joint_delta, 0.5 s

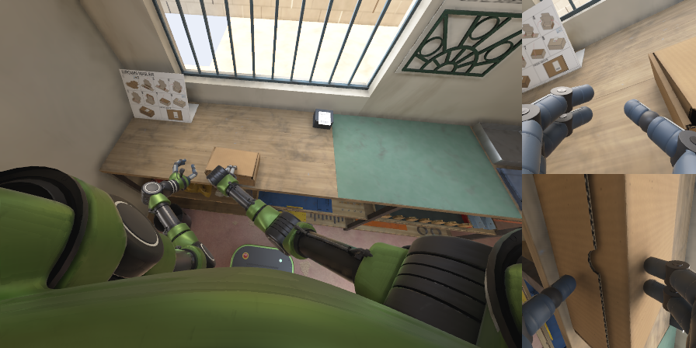R joints -55 26 59 -6 -82 58, 506 213 91, 73 -4 -68, 68 -2 73, 63, tips 0 -40 145, 12 40 146, -12 40 146. L joints 50 -7 97 57 -87 -10, 504 436 161, 95 8 -31, -8 -87 -48, 28, tips 0 23 145, 12 -22 146, -12 -23 147. Torso joints 738. Base. Camera 96 10 925, 46 6 -88, 12 -99 0

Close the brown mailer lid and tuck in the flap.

R501511435500554504498t500500500i500498500m500499500 L500500500500500500499t500500500i500500500m500500500 B500500500
